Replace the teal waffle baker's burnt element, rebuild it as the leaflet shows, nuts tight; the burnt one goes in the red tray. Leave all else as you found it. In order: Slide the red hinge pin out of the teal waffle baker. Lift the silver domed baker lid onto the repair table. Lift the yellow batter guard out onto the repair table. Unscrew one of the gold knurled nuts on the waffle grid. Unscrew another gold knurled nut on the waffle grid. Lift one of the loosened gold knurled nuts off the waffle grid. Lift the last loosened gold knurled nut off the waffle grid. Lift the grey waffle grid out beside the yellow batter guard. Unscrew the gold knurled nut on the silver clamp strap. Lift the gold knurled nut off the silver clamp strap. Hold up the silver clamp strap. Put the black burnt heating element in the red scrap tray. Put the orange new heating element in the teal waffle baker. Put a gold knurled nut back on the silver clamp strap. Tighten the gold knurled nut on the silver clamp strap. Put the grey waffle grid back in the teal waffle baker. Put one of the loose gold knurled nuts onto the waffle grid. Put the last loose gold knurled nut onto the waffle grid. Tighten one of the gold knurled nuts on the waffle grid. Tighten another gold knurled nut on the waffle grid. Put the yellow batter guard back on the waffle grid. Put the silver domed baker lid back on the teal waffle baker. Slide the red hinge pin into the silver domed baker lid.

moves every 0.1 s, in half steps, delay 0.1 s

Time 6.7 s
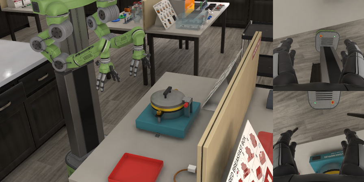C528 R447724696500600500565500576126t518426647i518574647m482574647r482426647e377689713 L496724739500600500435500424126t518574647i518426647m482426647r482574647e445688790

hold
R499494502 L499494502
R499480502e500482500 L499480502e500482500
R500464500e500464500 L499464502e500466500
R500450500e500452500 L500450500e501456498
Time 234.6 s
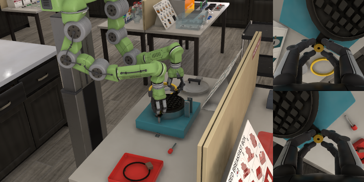C528 R520734626500600500531500405012t518486647i518514647m482514646r482486647e444673641 L549734685500600500400500492013t519514647i518486646m482486647r482514647e485693723

R496502502502504499500t500505500i500494500m500496500r500505500 Lt500495500i500505500r500494500
Rt500501500m500495500r500505500 L498500501500502500500t500495500i500505500m500506500r500494500
R498498501499504498500i500500499m500495500r500505500 L498500501500504500500t500495500i500505500m500506500r500494500
R498498501499512498500m500495500r500505500 L498498501500512500500t499500500i500505500m500501500
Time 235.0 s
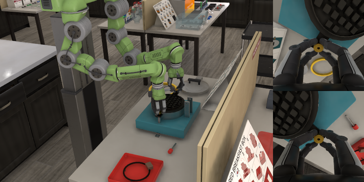C528 R520735626500600501529501404003t518490647i518510647m482510647r482491647e444673641 L549735685499600500400499494002t519509647i518491647m482491647r482509647e486693723

R498500501500552500500t500508497i500488495m500490496r500510495 L498498501499552498500t500484492i500522489m500523488r500477488e496488502
R498500501500594500500t500520489i500471484m500474484r500526483 L498500501499594498500t500470481i500540471m500541470r500459470
R498498501500616500500t500529482i500460473m500463472r500537472 L498500501500618500500t500465475i500545460m500547459r500453459
R498498501500622500500t500531478i500458466m500458465r500541465 L498498501500622500500t499464472i500547455m500548454r500452454
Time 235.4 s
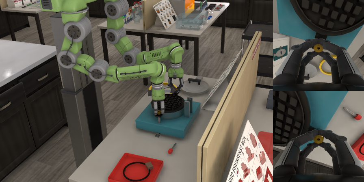C528 R520735626500600500504500400000t518493646i518507646m482507647r482494646e444675641 L549735685499600500402499519000t519506646i518495647m482494647r482505647e485691723

R498496501500622500500t500533476i500456461m500456461r500544461 L496498502500622500500t499467474i500546457m500547455
R498496501500622500500t500534475i500455459m500455459r500545459e504508500 L496498502500622500500
R498496501500622500500 L498498501499622498500m500544458
R498496501500622500500 L498498501499622498500i500547456
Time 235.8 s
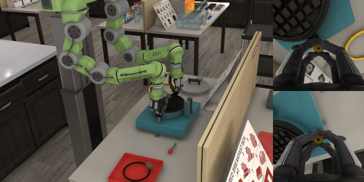C528 R520735626500600500419500442000t519495645i518504645m482505645r482496645e444678641 L549735685499600501463499593000t520502644i518495646m482498645r482504646e485689723

R498496501500622500500 L498498501500622500500
R498496501500624500500 L498498501502624499500
R498496501498622501500 L498498501500622500500i500548455
R498496501498622501500 L498498501500622500500
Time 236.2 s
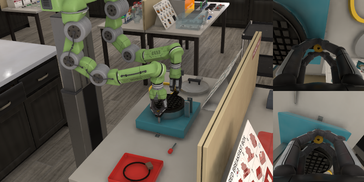C528 R520735626500600500403500526000t519496644i518503644m482505645r482497645e444681641 L549735685500600500549500587000t520502644i518494647m482498645r482505647e484686724

R498496501500622500500 L499498503499622498500t499470476m500543459
R497496499500624500500 L496498502499622498500t498472478e495478503
R497496499500624500500 L498498501500622500500
R498496501500622500500t499532475 L498498501500624500500
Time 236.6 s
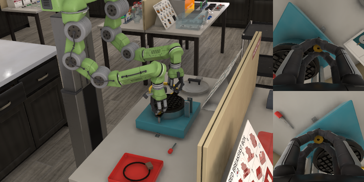C528 R520735626500600500459500591000t519496644i518504645m482505645r482497645e445685641 L549735685500600500598500518000t520498642i518494647m482499644r482505646e483683724

R497496499500622500500 L497498504499622498500i500549453
R497496499500622500500 L498498501499622498500
R496496502500622500500 L498498501499622498500r500451453
R496496502500622500500i500455458 L499498503500624500500
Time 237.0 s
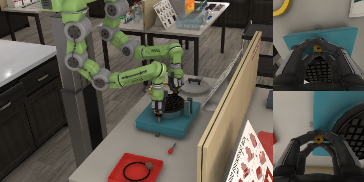C528 R520735626499600500546500589000t519496645i518504645m482506645r482497645e446688640 L549735685500600500576500435000t520498642i518492648m482499644r482506647e483679724

R496498502500622500500 L499498503500624500500
R496496502500622500500 L499498503500622500500
R496496502500622500500 L498498501499622498500
R498498501500622500500 L498498501499622498500
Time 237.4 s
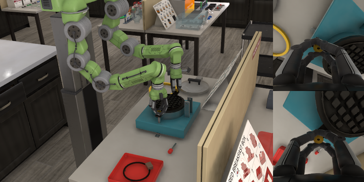C528 R520735626500600500598500521000t519496645i518504645m482506645r482497645e446691640 L549735685500600500496500400000t520497642i518492648m482499644r482507648e483676724

R496496502500622500500 L499498503500622500500t498473479
R496496502500614500500 L500498500500614500500m500543460
R498498501500574500500 L498498501500572500500
L498496501500528500500
